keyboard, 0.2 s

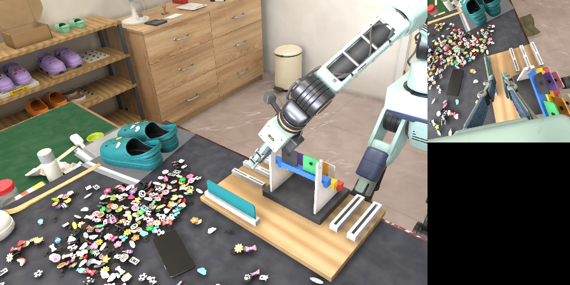R 53 568 782, -40 82 41, 72 0 70, 19. Base. Camera 771, -6 54 84, 99 11 0

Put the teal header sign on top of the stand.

> a35 f27 w2 i1
